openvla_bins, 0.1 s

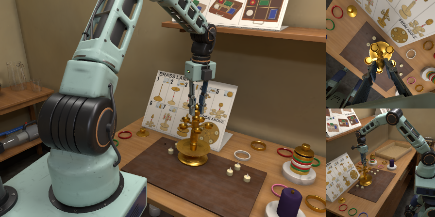R 127 2 974, -3 91 40, 89 -16 42, 27. Base. Camera 624, 2 -91 -41

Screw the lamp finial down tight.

128 128 128 127 147 137 30 128 128 128
